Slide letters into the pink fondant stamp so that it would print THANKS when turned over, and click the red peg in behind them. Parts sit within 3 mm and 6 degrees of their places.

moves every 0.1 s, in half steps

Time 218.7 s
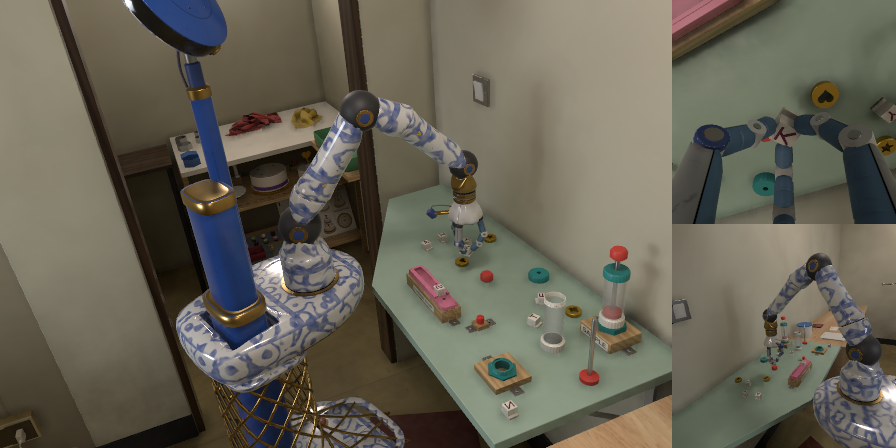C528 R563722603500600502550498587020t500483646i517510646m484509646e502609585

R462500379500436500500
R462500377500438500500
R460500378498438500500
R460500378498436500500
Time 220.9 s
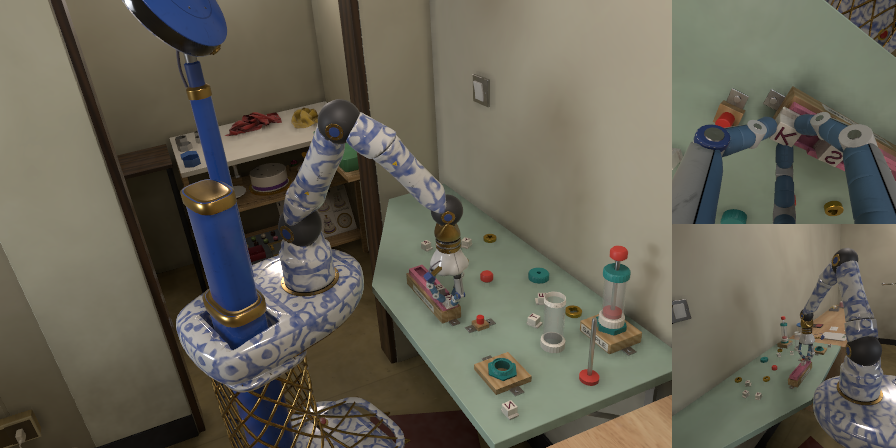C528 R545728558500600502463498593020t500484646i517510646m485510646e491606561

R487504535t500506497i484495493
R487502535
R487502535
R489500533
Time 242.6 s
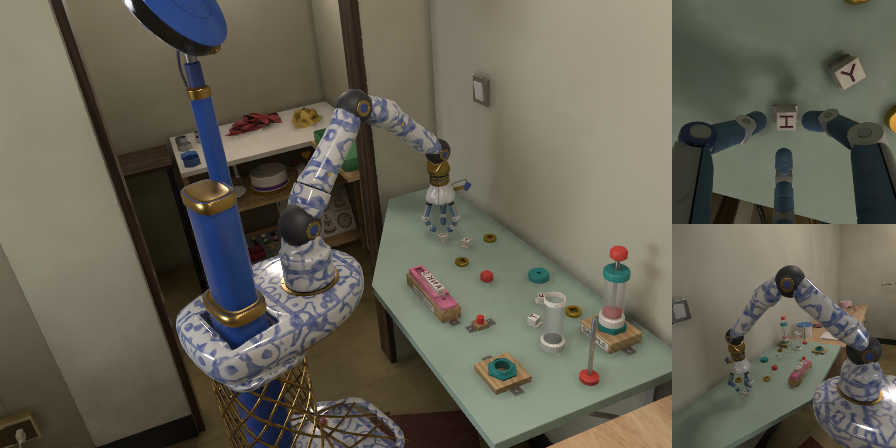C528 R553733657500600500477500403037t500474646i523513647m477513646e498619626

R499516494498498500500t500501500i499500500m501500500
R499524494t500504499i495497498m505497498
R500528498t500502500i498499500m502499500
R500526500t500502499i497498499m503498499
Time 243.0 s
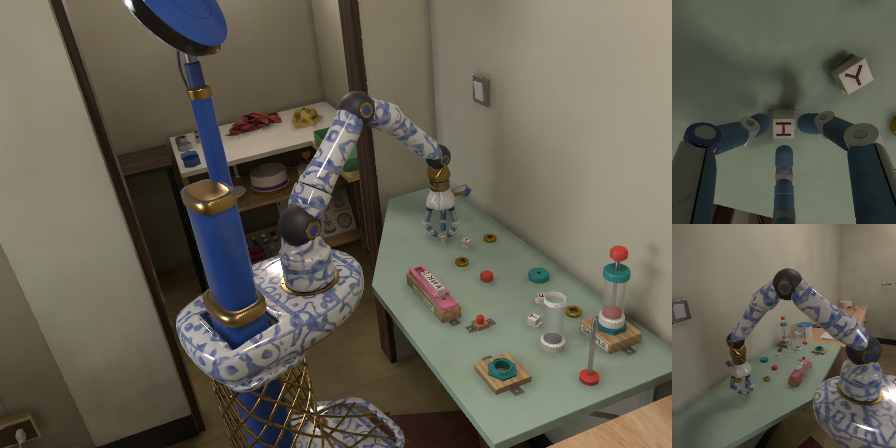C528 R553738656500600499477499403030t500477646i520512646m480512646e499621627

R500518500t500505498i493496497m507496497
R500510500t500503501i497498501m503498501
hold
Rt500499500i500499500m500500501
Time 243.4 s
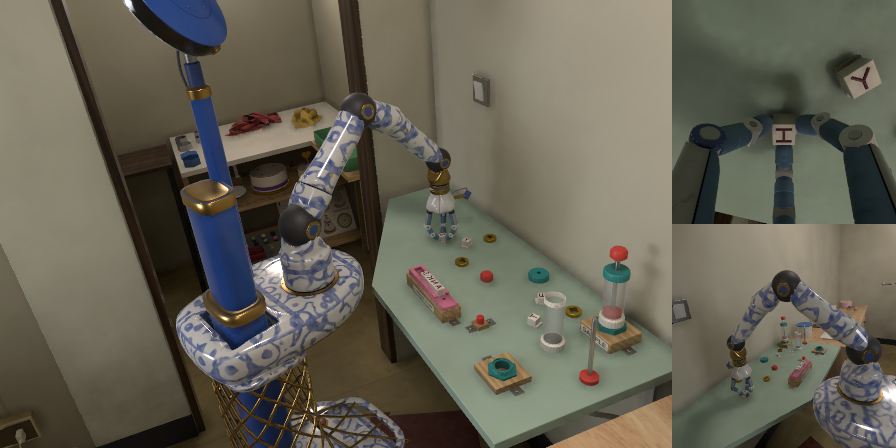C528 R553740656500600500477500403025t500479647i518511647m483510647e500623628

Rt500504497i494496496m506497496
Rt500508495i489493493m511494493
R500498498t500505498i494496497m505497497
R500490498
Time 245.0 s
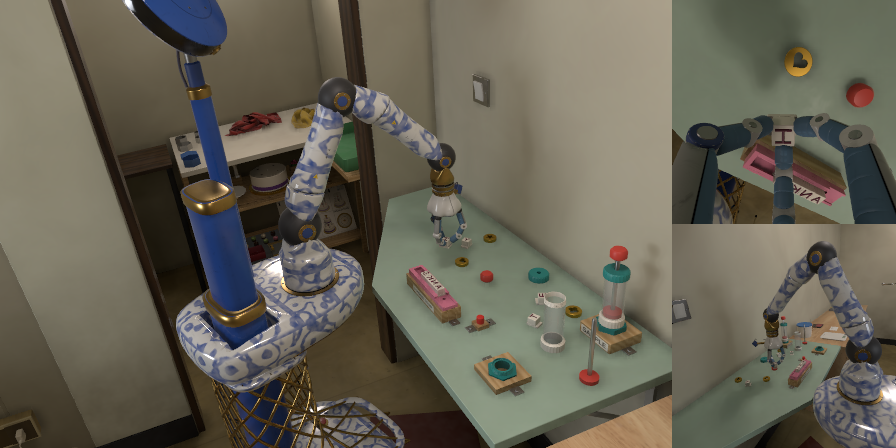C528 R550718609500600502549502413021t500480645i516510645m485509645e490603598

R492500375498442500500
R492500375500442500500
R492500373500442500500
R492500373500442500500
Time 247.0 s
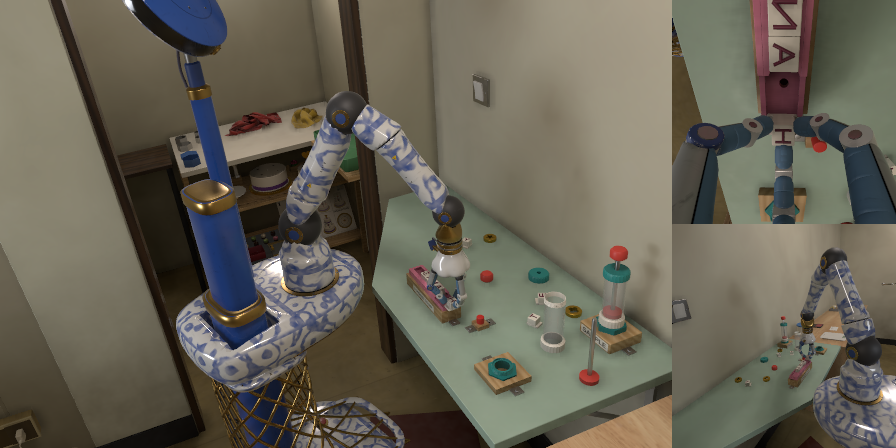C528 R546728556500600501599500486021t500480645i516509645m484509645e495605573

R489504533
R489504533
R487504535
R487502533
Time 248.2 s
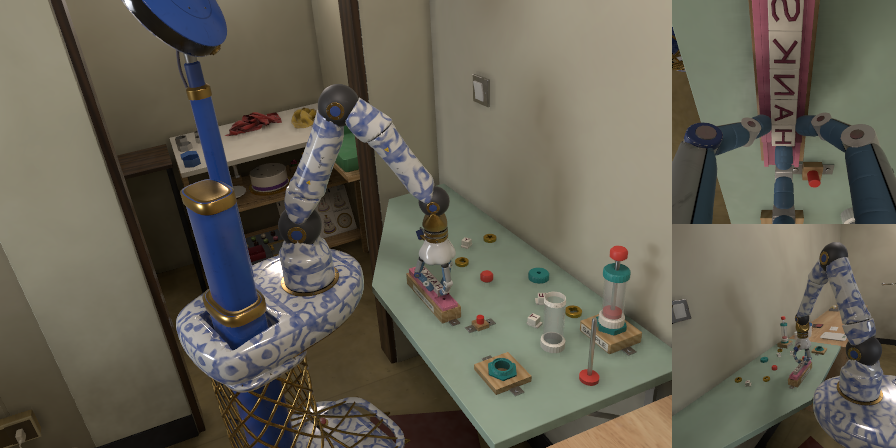C528 R540729571500600501599500486024t500479645i517511645m483510645e491602580

R500500500t500498500i502501500m498501500
Rt500494500i506503500m494504500
Rt500494501i506503501m493504501
Rt500495501i506503501m494504501
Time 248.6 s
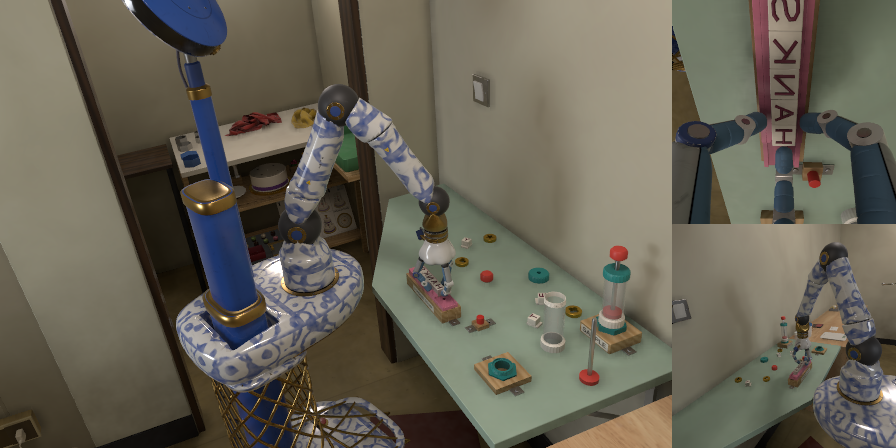C528 R540729571500600501599501486037t500473646i523513645m477513646e491602580

Rt500497501i504502501m496502501
R500492500
R502484500
R511472494500498500500
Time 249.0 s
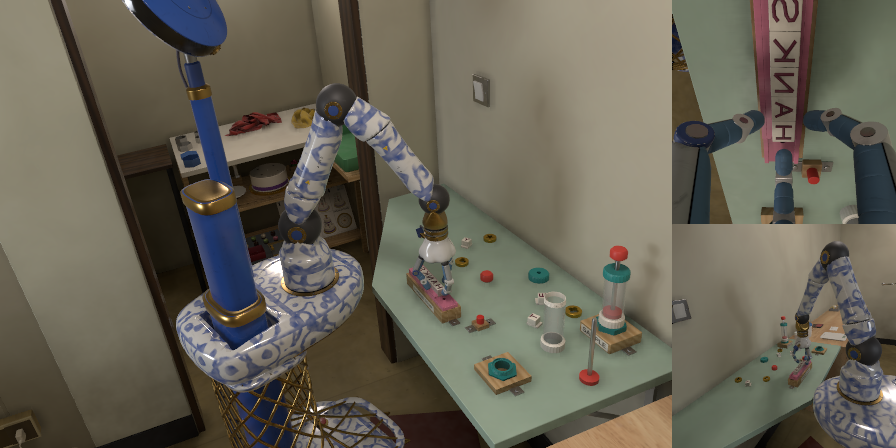C528 R540727571500600501599501486042t500471646i525515646m475514646e489602580

R526468488498494500500
R552476475496488501500
R578490463495484503500
R600498452495480503500
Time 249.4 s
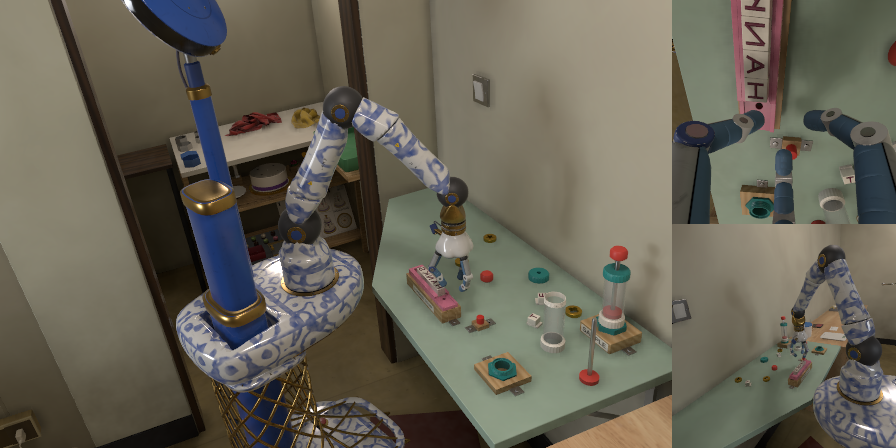C528 R553723565498600498600502495042t500471646i525515646m475514646e493604579

R611500446493476504500
R615500445492476502500
R615502445492476502500
R615510445492476502500
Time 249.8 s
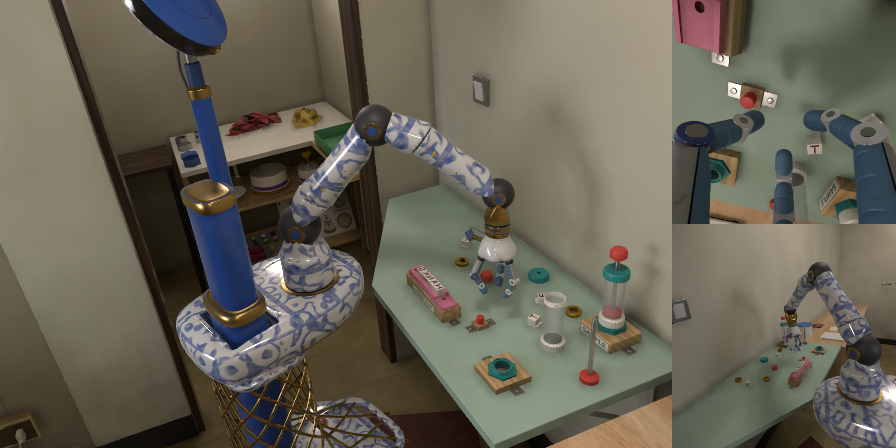C528 R576723554496600493599505512042t500471646i525515646m475514646e510615575

R608520449492476502500
R587532459494480501500
R563538470496486501500
R536532484
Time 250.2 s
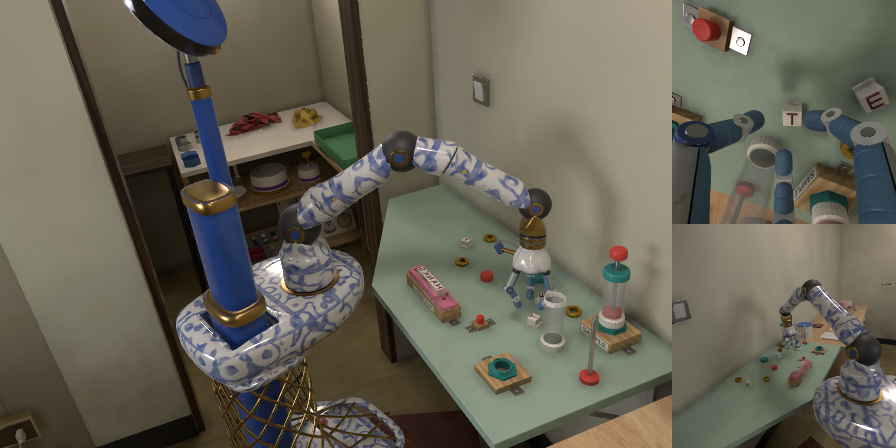C528 R593730546495599490597508524042t500471646i525515646m475514646e524631570

R517520494498496498500
R504508499
hold
hold
hold
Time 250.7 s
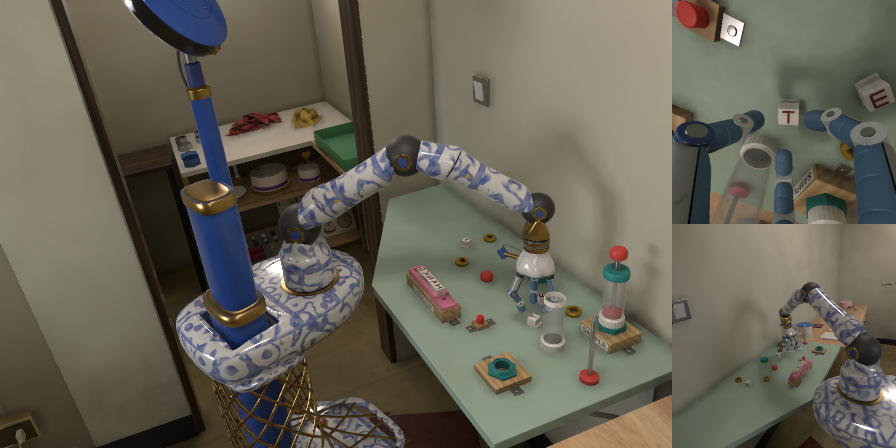C528 R594731546495599489596507525042t500471646i525515646m475514646e525634570

R500502500t500504500i497498500m504498500
R500504500
R502510500
R502518502t500502500i498499500m503498499
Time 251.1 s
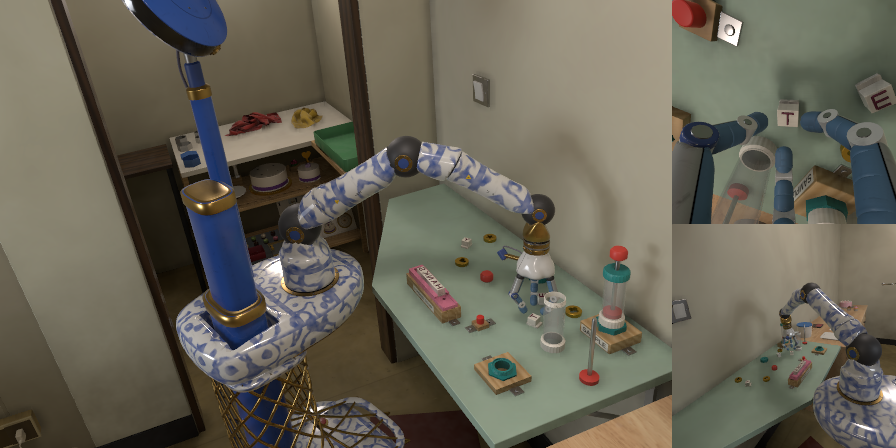C528 R594733546495599489596507525035t500475646i523513646m478513646e526635570

R502526502500498500500t500505498i494496498m507496497
R502530500t500503500i497498500m502499500
R500528500t500503501i498499501m502499501
R500522500i499499502m501499502
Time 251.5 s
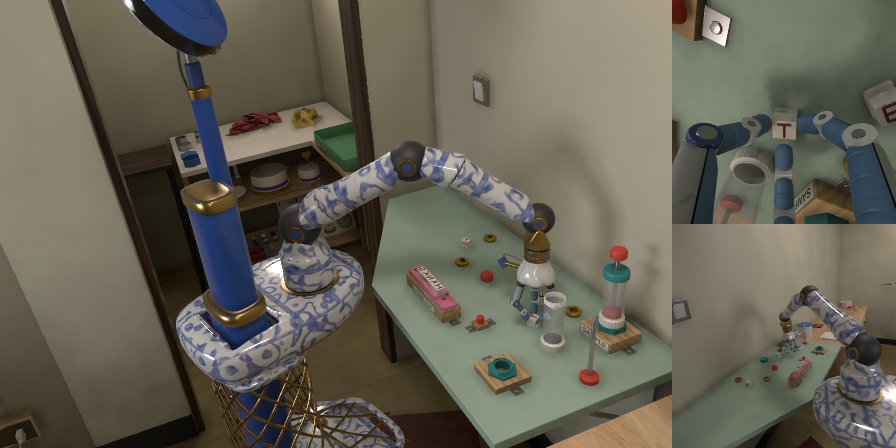C528 R595739546495599489596507526027t500478646i519511646m482511646e528638570

R500514500t500504501i497499501m503498501
Rt500499500i500501500m504498500
R500504500t500499500i500500499m505497500
Rt500504499i497497499m502499499
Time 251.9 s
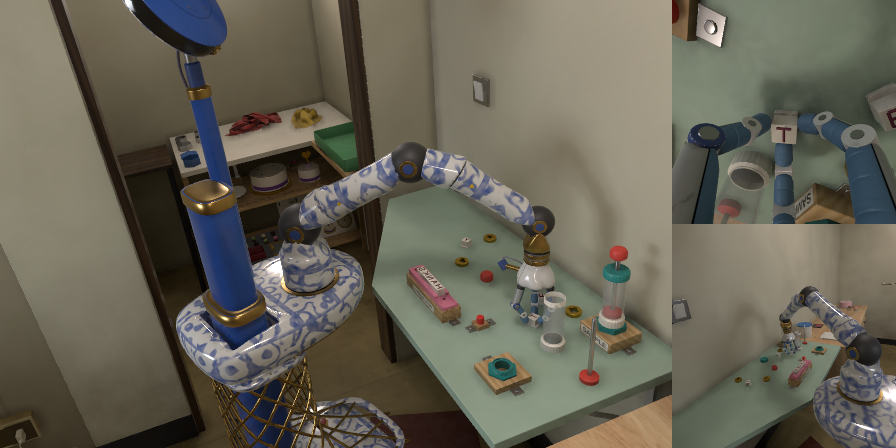C528 R595740546496599489596507526025t500478647i519512647m485508647e528639569

Rt500508498i492495497m506497497
Rt500509497i490494496m507496496
R500498500
R500490500
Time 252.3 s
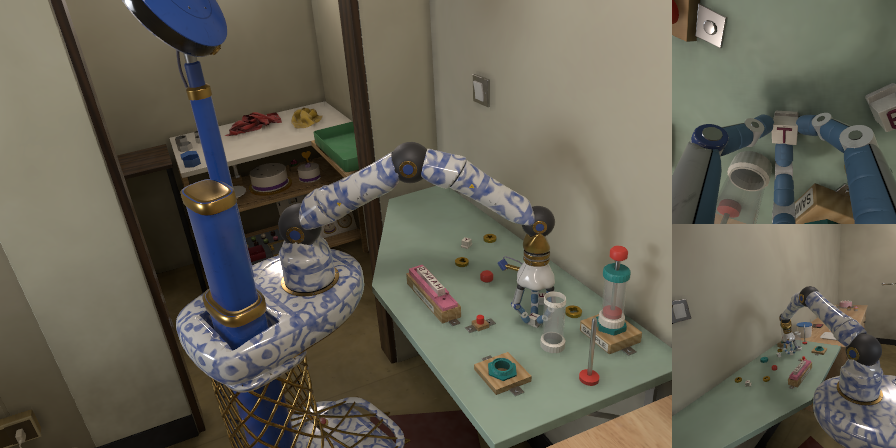C528 R595740546496599489596507526021t500480647i517512647m486508646e528639569

R500482502
R501472506
R501468512
R503480524
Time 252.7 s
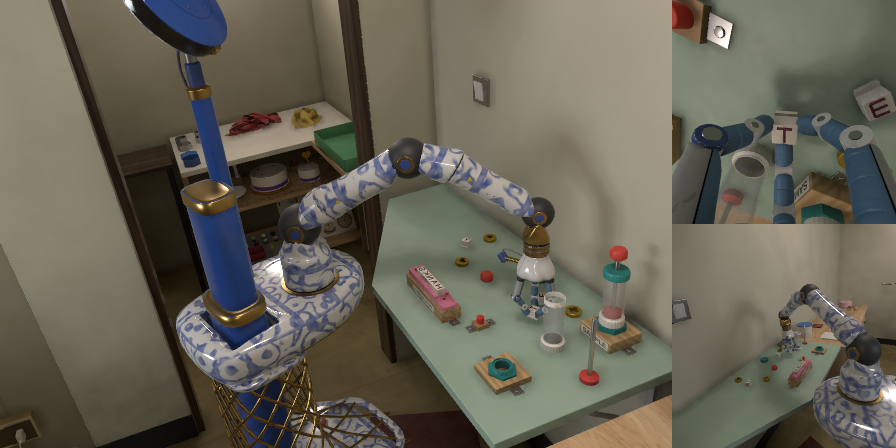C528 R595734548496599489596507526021t500480647i517512647m486508646e527636570

R503498534
R504518530
R502530518t500505498i494495497m505498498
R501528506t500502499i498498499m502499499
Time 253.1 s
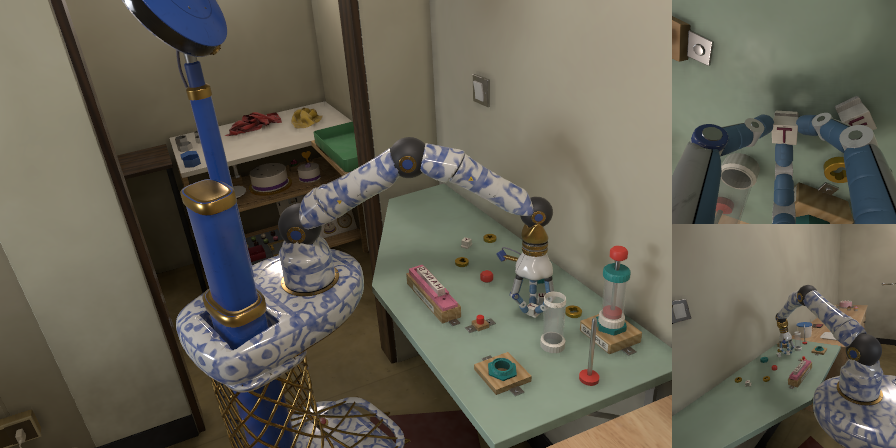C528 R595739553495599489596508526022t500480647i518512647m486508646e528637573

R500518502t500499500i501500500m499500500
Rt500499500i501501500m499501500
Rt500498500i501501500m498501500
Rt500498500i502501500m498501500
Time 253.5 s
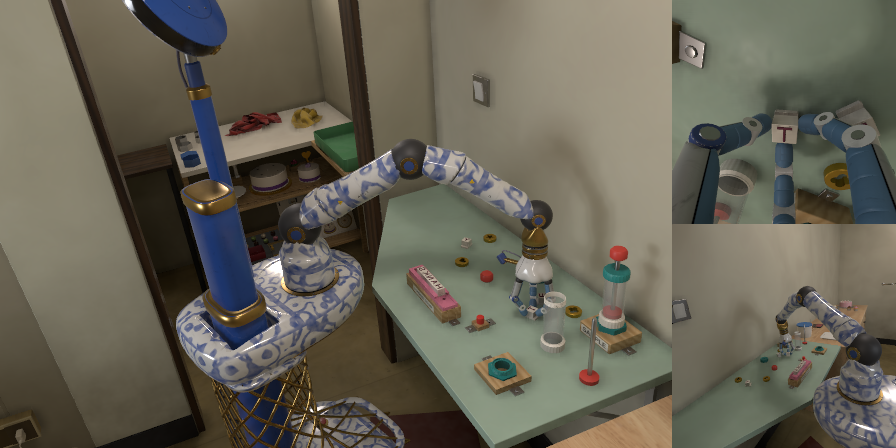C528 R596740553495599489596507526026t500478647i519513647m485509646e528638573

Rt500495500i505502500m493504500
Rt500492500i507503500m490506501
Ri505502500
R500496500m495503500
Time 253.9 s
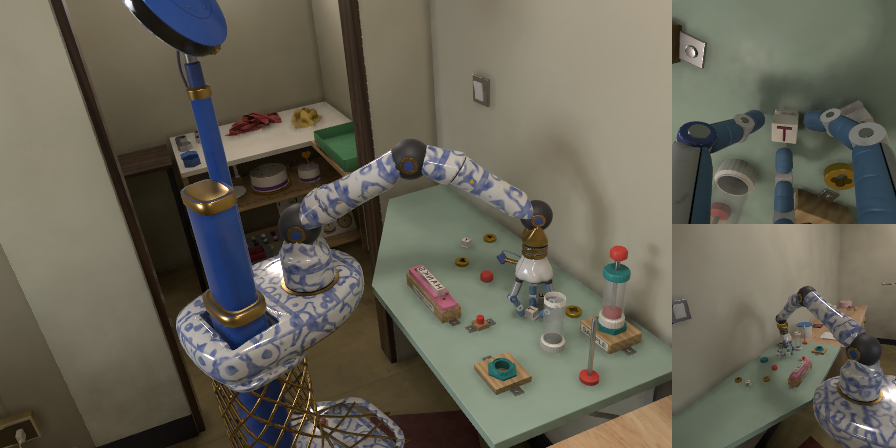C528 R595740553496599489596507526042t500470647i525516647m476514647e528638573

R500490500i501500500
R500478500
R498468498
R497466496502508500500
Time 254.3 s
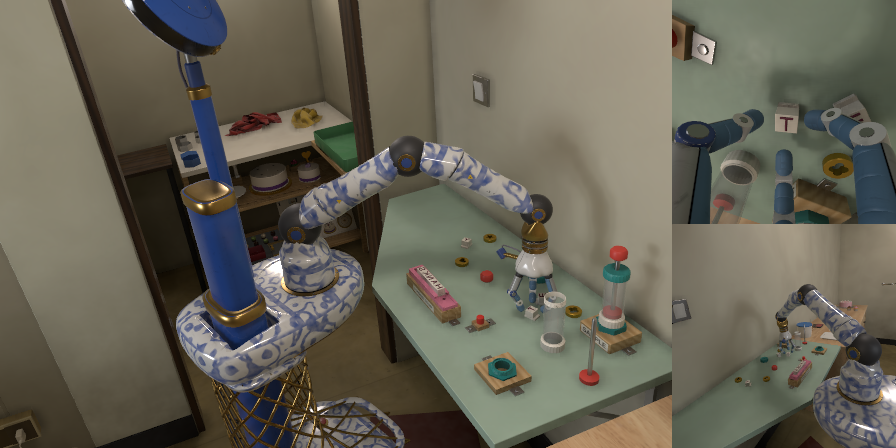C528 R595735553496599489596507526044t500470647i526515647m474515646e527636573

R495472495504520497500
R494484493509542494500
R494492493512560491500
R497498495512562491500
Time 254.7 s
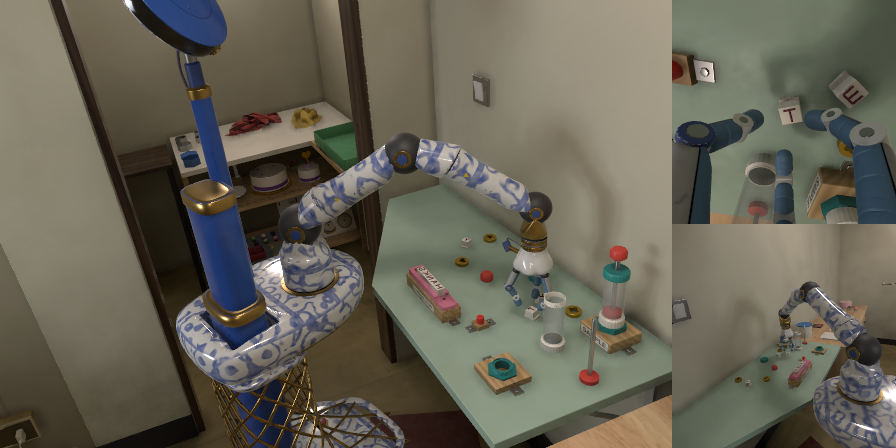C528 R594732552498600497600502493044t500470647i526515647m474515646e525633572

R498500498509552492500
R498500500505530495500
R500498500504512497500
hold
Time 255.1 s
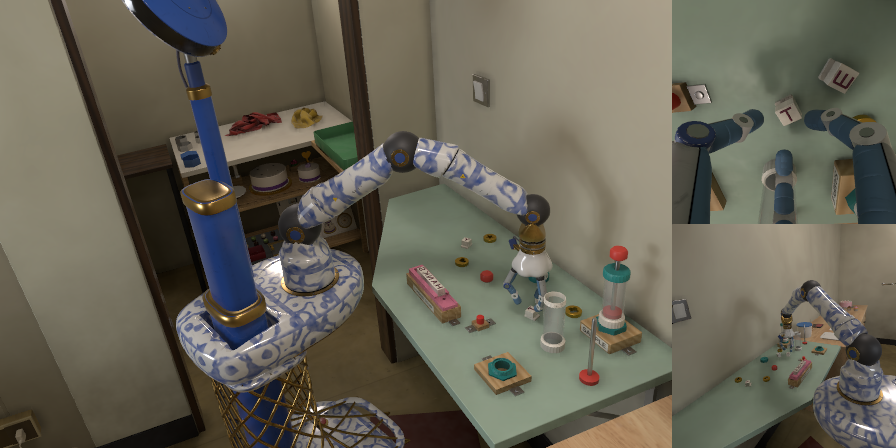C528 R594732552500600500597500474044t500470647i526515647m474515646e524632571

hold
hold
R501502504500502500500t500506499i495497499m504498500
R503508505
R504516507500504502500t500505500i496497500m504498500
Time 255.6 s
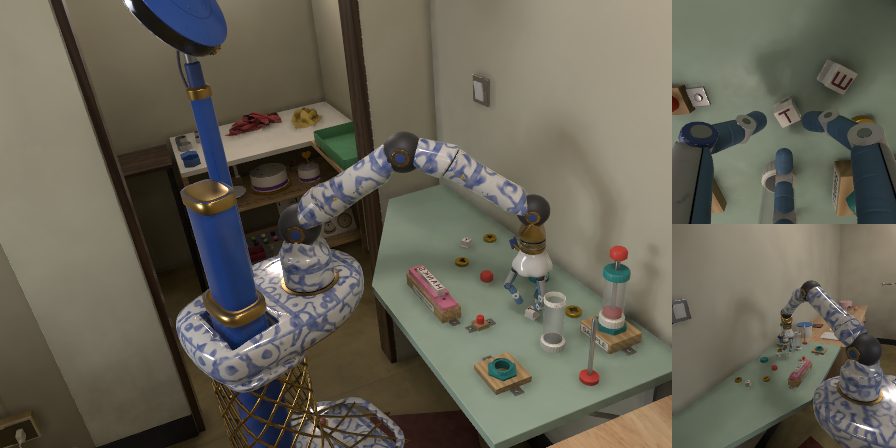C528 R595733552500600501596500473037t500474646i523514646m477514647e525633571

R506524507500504502500t500502499i498498499m502498499
R503530504t500505498i494496497m507496497
R500530502t500503500i497498500m504498500
R500520500t500502501m502499501
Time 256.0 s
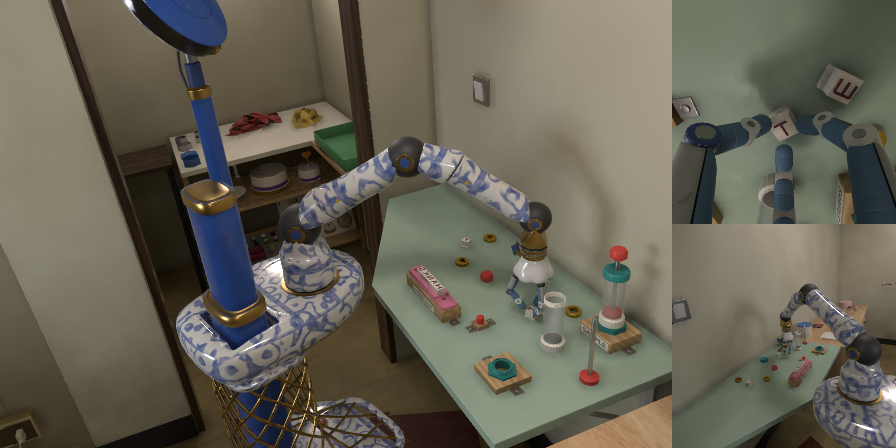C528 R595738553499600501596501471026t500479645i518510645m482510645e527636571

R500510500t500502501i499500502m501499502
R500504500i497499501m503498501
Rt500499500i496498500m500499500
Ri496497500m499500500
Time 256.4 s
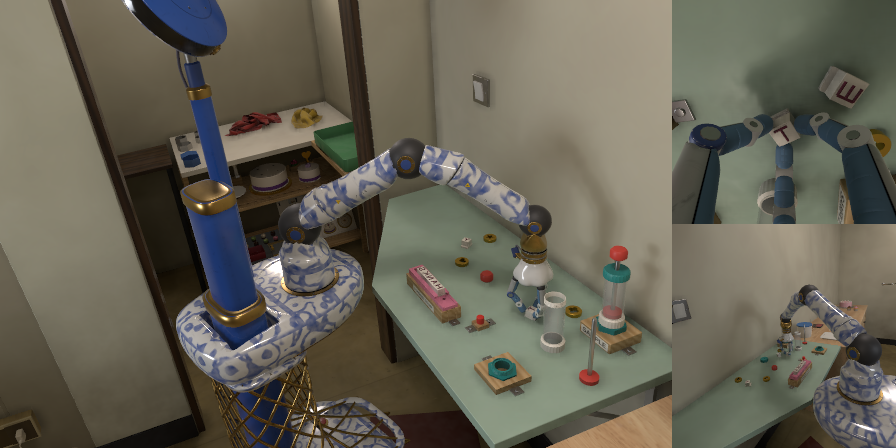C528 R595740553499600501596501472024t500479647i517510647m482511647e527637571

Rt500503499i497498499m504497498
Rt500508498i493496496m510494496
Rt500509497i492495495m512493495
R500498500
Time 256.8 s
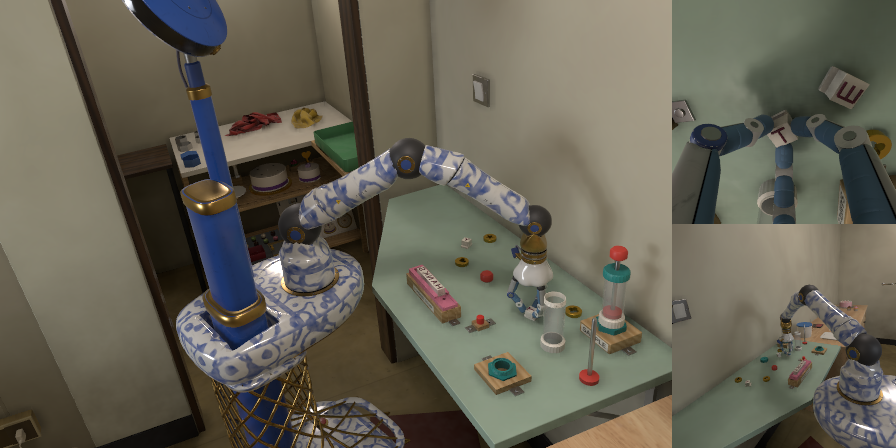C528 R595740553499600501596501472020t500480647i514508646m484510647e527637571

R500490500
R498478500500502500500
R494456501500506500500
R488440501500516500500
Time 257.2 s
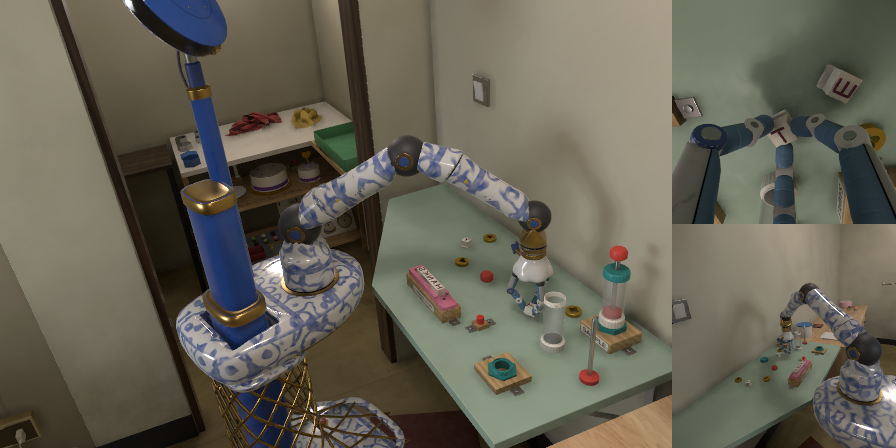C528 R595735553499600501595501470020t500480646i514507646m484510647e526634572

R469442500500536500500
R449460499500558500500
R430478498500578500500
R420492498502592502500t500509496i491496496m511492494
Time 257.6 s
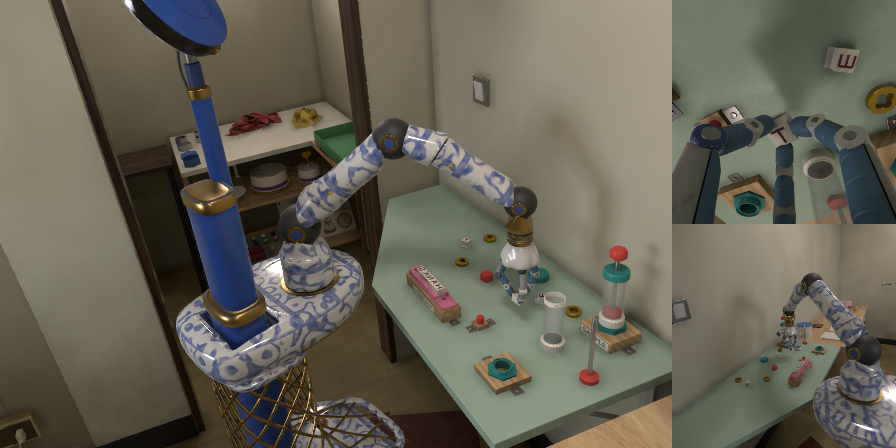C528 R585727553500600501577500436020t500480646i514507646m484510647e518623576

R414498500502600502500t500510496i490496495m512491494
R414500500500602502500t500511495i489495494m513491493
R414500500500602502500
R412500500500602502500e459464519
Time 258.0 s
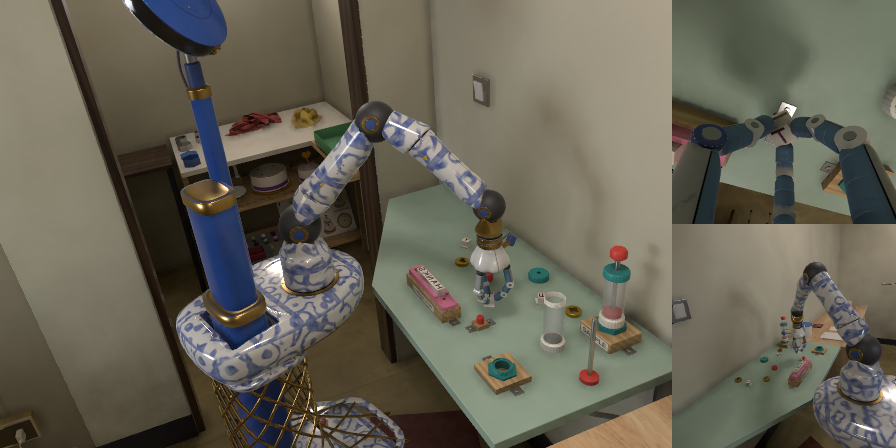C528 R567727553500600501515501401019t500481646i513508645m484510647e509614581

R414500500500598502500
R418500499500592502500
R434504499500578502500
R451506500501558504500
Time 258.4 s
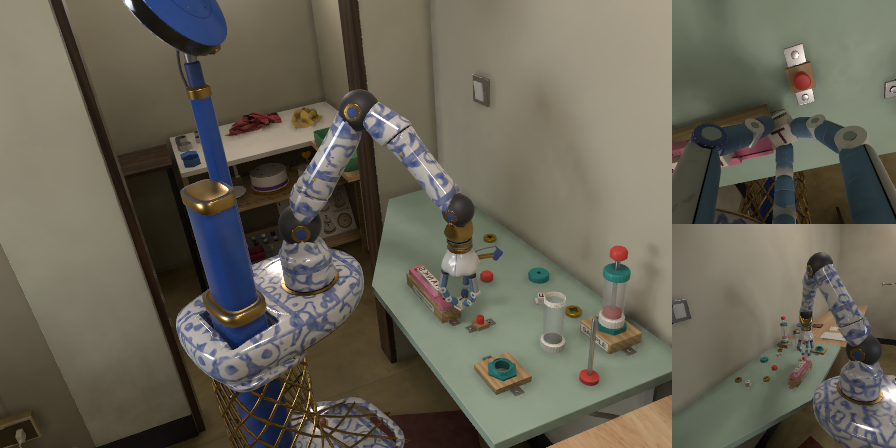C528 R551727553501600502452502412019t500481646i513508645m484510647e501608585

R471508500501534504500
R490504500500514502500
R498502498
hold
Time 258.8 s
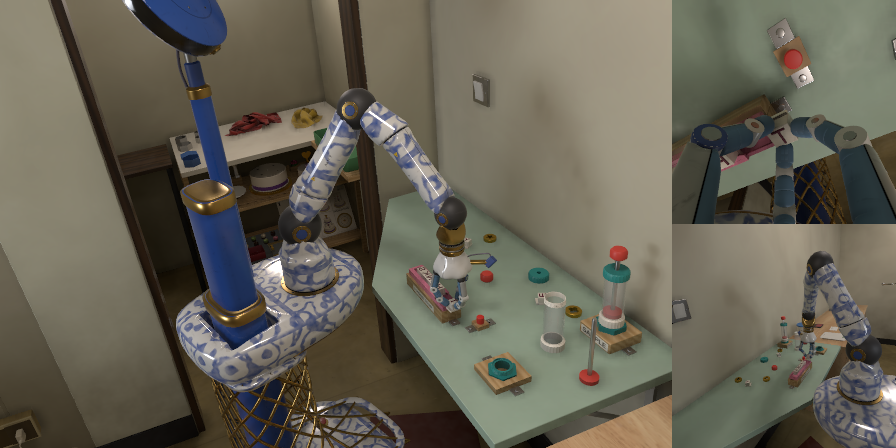C528 R547728553499600502439501421019t500481646i513508645m484510647e501608585

R500500500500500500500
hold
Ri490495495m513490492
hold
R500500502502502502500
R499502506505502503500
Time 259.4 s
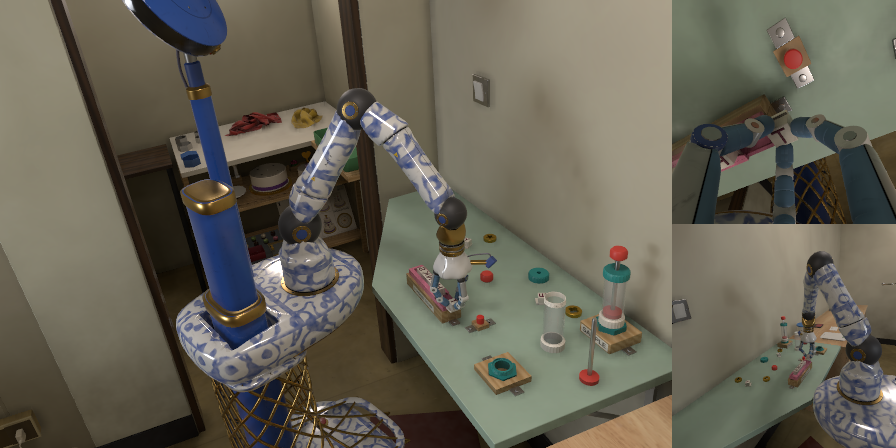C528 R547728553499600502438501421019t500481646i513508645m484510646e501608585

R496502511505502503500
R492502518
R489500527
R488502531
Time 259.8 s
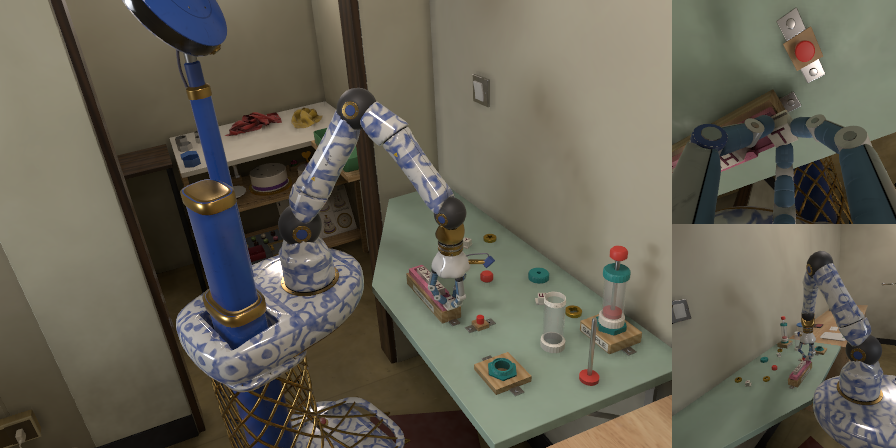C528 R545728556498600504437502422019t500481646i513508645m484510646e500607586

R489504533
R488504531
R488502531
R487502533i491496496
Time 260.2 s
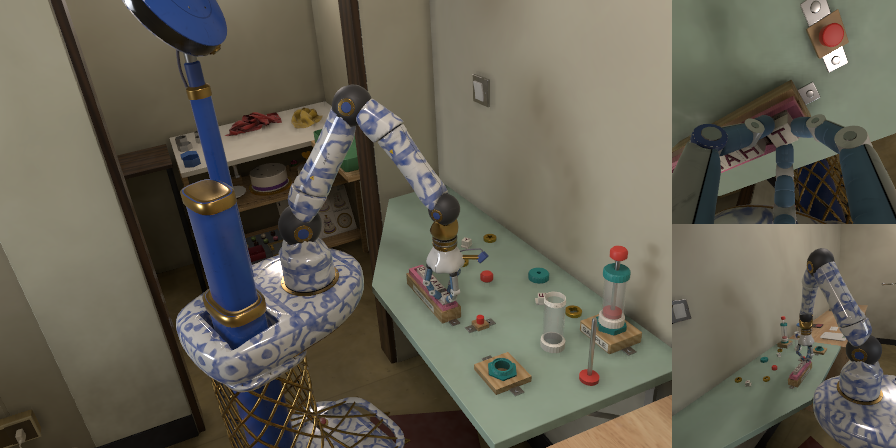C528 R543729562498600504437502422019t500481646i513508645m484510646e498606589

R489502533
R490502529
R491502524
R494502518
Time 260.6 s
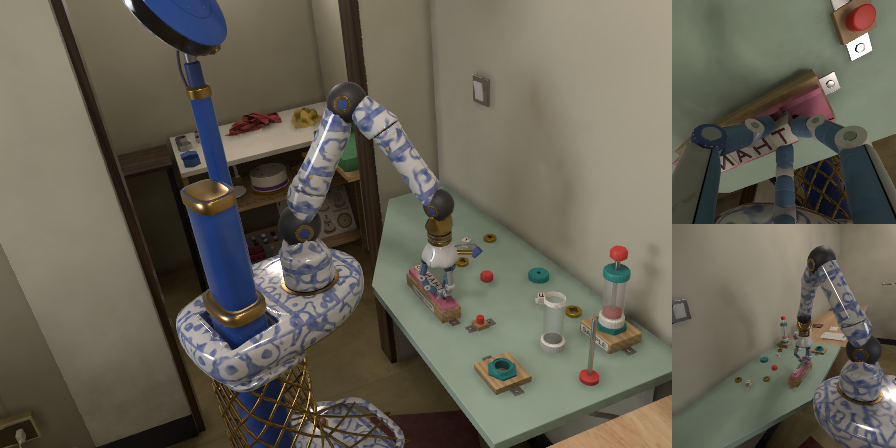C528 R541729569498600504437502422019t500481646i514508645m484510646e495605591

R496500511t500508497i493496497m510492495
Rt500503499i497499499m503497498
Rt500499500i501500500m499500500
R500502500t500499500i501501500m499500500
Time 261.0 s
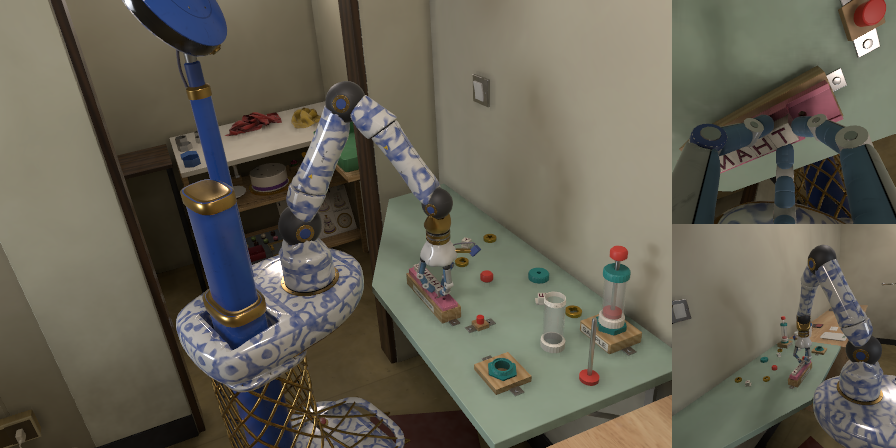C528 R540729570498600504437502422022t500480646i515509646m483511647e494604591

Rt500498500i501501500m499500500
Rt500498500i502501500m498501500
Rt500496500i503502500m497502500
Rm497502500
Rt500499500m498501500
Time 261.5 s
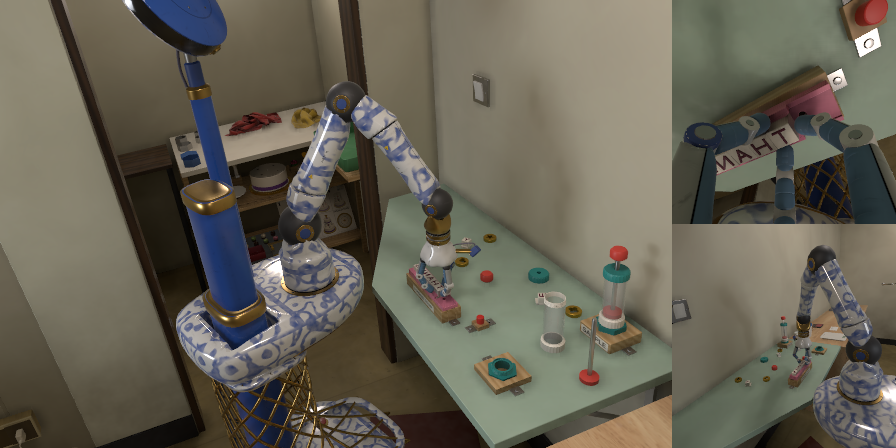C528 R540729570498600504437502422028t500476646i517510646m481512646e495604591

hold
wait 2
R500494500t500497500i505502500m497501500
R504488497t500496500i505503500m496501500
R513478485i505502501
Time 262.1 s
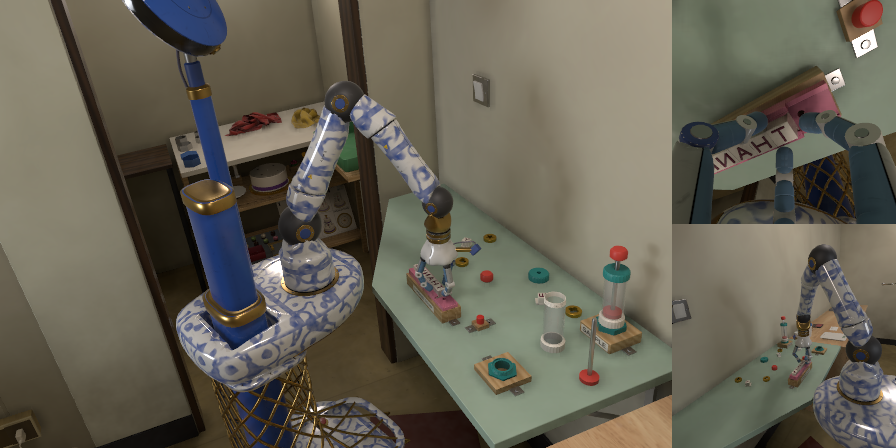C528 R541728570498600504437502422037t500473646i522513646m477514646e494604591

R526470470500500498500
R545474452498500498500
R560486436496500499500i501501500
R570504426496500499500
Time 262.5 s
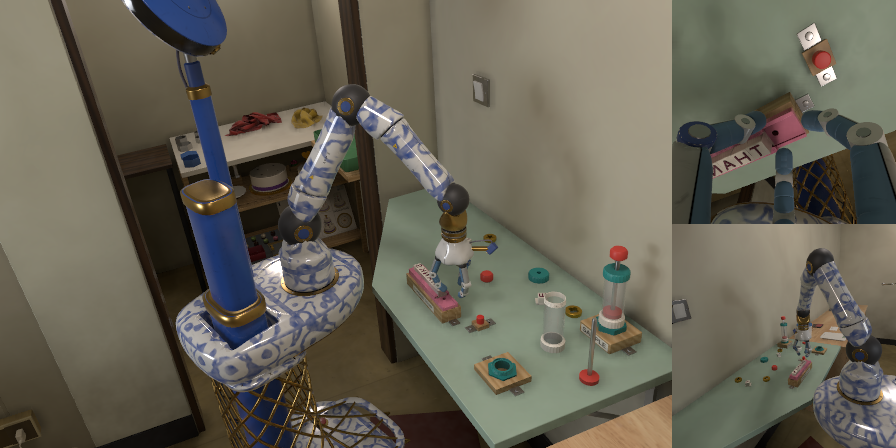C528 R551723559498600503437501422039t500472646i524514647m476514647e498606589

R568518426495500497500
R555528441495500497500
R540534459
R522528477
